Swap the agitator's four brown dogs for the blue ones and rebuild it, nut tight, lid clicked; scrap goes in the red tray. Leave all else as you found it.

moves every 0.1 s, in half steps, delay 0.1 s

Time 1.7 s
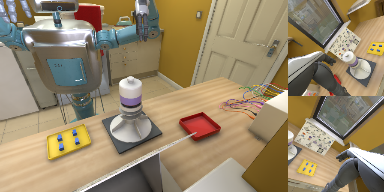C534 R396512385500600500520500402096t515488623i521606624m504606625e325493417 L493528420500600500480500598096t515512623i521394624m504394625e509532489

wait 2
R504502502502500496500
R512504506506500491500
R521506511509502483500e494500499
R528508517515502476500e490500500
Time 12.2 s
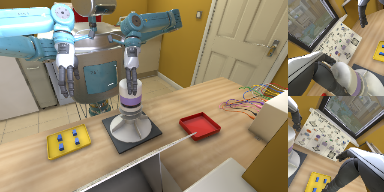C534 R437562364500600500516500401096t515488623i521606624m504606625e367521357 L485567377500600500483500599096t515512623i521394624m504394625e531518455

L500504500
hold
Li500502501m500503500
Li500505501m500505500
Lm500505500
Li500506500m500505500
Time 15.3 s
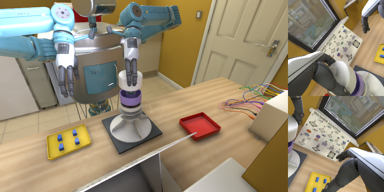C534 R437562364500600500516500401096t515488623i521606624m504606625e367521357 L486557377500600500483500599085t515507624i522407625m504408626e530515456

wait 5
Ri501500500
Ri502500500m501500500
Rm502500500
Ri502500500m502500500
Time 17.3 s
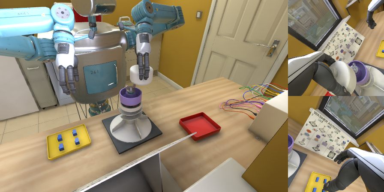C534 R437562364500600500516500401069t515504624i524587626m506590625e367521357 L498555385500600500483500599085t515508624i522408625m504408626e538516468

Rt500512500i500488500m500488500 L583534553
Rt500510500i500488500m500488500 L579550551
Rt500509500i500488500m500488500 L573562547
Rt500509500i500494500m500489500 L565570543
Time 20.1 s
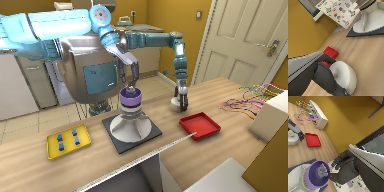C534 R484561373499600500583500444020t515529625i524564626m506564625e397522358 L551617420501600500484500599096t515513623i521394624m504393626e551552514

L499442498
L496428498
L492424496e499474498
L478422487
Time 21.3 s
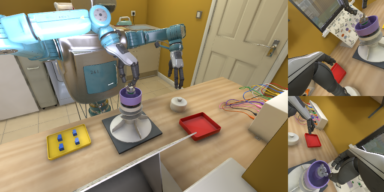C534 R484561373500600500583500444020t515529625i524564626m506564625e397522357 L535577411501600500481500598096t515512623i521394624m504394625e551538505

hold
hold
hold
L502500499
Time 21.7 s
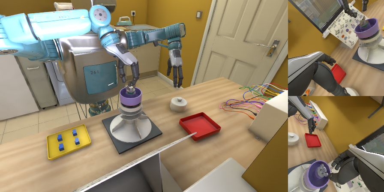C534 R484561373500600500583500444020t515529625i524564626m506564625e397522357 L534576411501600500480500598096t515512623i521394624m504394625e551537504

hold
R501502502500496500500
R504504505500492500500
R509508508500484500500
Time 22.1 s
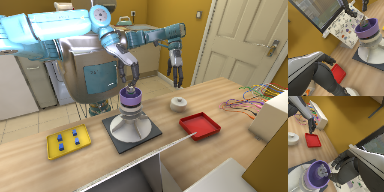C534 R484561373500600500584500445020t515529625i524564626m506564625e397523357 L534576411501600500480500598096t515512623i521394624m504394625e551537504

R512512513500476500500
R511520512500476500500
R509530508500484500500
R505532504500492500500
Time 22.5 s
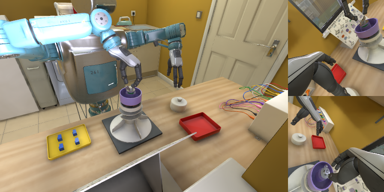C534 R486564376500600500590500457020t515529625i524564626m506564625e397525356 L534576411501600500480500598096t515512623i521394624m504394625e551537504

R501528502
R500518497502492499500
R502510499502476499500e491510494
R502502499500466500500
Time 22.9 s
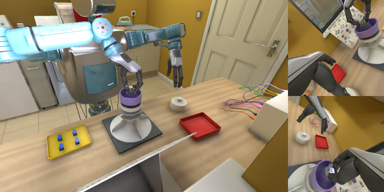C534 R486569376500600500593500463021t515528625i524564626m506564625e397529355 L534576411501600500480500598096t515512623i521394624m504394625e551537504

R502500499500464500500t499502499
R503502498500462500500
R503502498500462500500t498503499
R502500496499462498500t497504499
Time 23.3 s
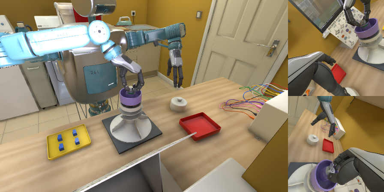C534 R487570376500600500599500488022t517527625i524564626m506564625e395532353 L534576411501600500480500598096t515512623i521394624m504394625e551537504

R502500496499462498500
R504500495500462500500t494505499
R505502496500462500500t492506499
R503502498500470500500t490506499i500498499
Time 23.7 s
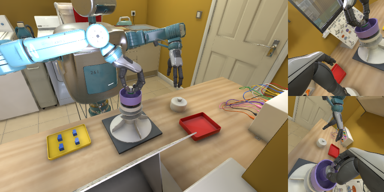C534 R487570376500600500599500515023t522527625i524566626m506564625e396536352 L534576411501600500480500598096t515512623i521394624m504394625e551537504

R503502498500484500500t488507498
Rt487507498i501497499
Rt486508497
R502502496t486508497
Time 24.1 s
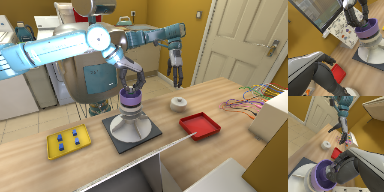C534 R487570377500600500596500528023t520527625i524566625m506564625e397539352 L534576411501600500480500598096t515512623i521394624m504394625e551537504

Rt486509497i500497499
hold
Ri499500500
R502498499500492500500t498503499
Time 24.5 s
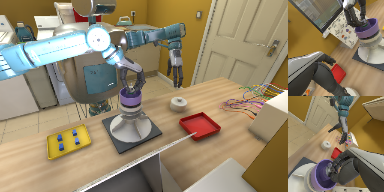C534 R487570376500600500596500528016t508533623i524563625m506564625e397539352 L534576411501600500480500598096t515512623i521394624m504394625e551537504

R503500500500476500500t501501500i500501501e508506501
R503500500500464500500t503500500
R503500500500460500500t504500501
R501500502500460500500t504500501i500501500
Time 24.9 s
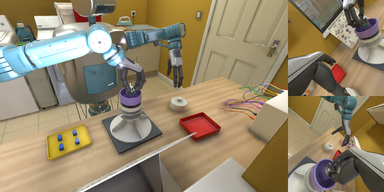C534 R487570376500600500591500543016t508533623i524564625m506564625e399540352 L534576411501600500480500598096t515512623i521394624m504394625e551537504

R501500502500460500500t504500501
R502502503500460500500t504500500
R504502502500462500500t504500500
R501500502500462500500t503501500
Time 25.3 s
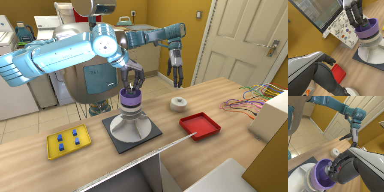C534 R488570376501600500574499567019t513530625i524564625m506564625e404543354 L534576411501600500480500598096t515512623i521394624m504394625e551537504

R501500502498460501500t502502500e534498515
R501500502498460501500
R501502502500460500500t501502499
R501502502501462502500i500499500
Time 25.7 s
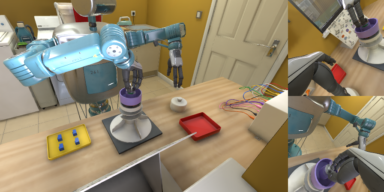C534 R488570376500600500551500586021t516529625i524565625m506564625e411544356 L534576411501600500480500598096t515512623i521394624m504394625e551536504

R501500502498462501500t500503499
R502500503498468501500t499503499
R501500502500482500500t498503499
hold
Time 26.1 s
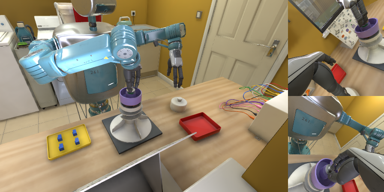C534 R488570377500600500525500597021t517528624i524565626m506564625e420544361 L534576411501600500480500598096t515512623i521394624m504394625e551536504

Rt498503499
Rt498503499
Rt498497499i500504499m500506500
R501500502t498490499i500512499m500511500
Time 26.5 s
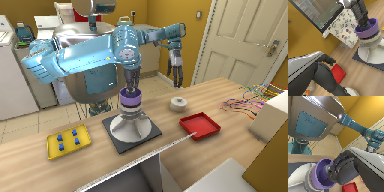C534 R488570377500600501524499597021t516529624i524565626m506564625e420544361 L534576411501600500480500598096t515512623i521394624m504394625e551536504

Rt498484499i500517499m500514500
R501500504t499485500i500511500
R499500506t500493501
R499500506i500500501
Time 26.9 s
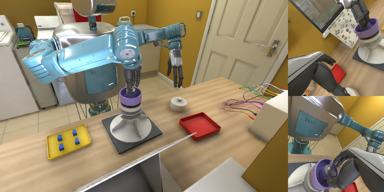C534 R488570377500600500524500597048t514515623i524579625m506577625e420544361 L534576411501600500480500598096t515512623i521394624m504394625e551536504

R499500506t501501501
R498498507
R498498507
R499498508
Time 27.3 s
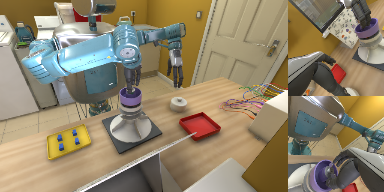C534 R488569379500600500524500597051t515514625i524580626m506579625e419544361 L534576411501600500480500598096t515512623i521394624m504394625e551536504

R500500507
hold
hold
R517500502
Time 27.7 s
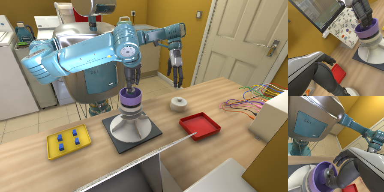C534 R488569380500600500524500597051t515514625i524580626m506579625e419544361 L534576411501600500480500598096t515512623i521394624m504394625e551536504

R534500505500502500500
R536500515e530486523
R528500527t498501500
R512498536
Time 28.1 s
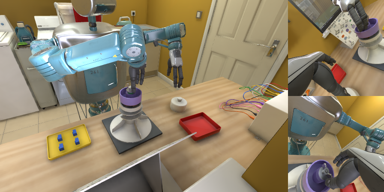C534 R493569381500600501525500597052t516512625i524580626m506579625e424542364 L534576411501600500480500598096t515512623i521394624m504394625e551537504

R497498540t499503500
R481500535500502500500t501504500
R467500525t503504500
R458500511500502500500t504503500
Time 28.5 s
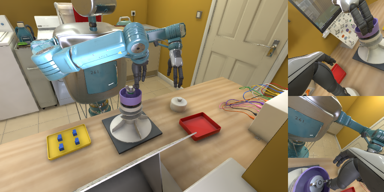C534 R493569389500600500525500597051t511514624i524580626m506579625e424543364 L534576411500600500480500598096t515512623i521394624m504394625e551537504

R458500497t505501500
R463500481
R471500469501502502500t505498500
R487500460t505497500e484496492
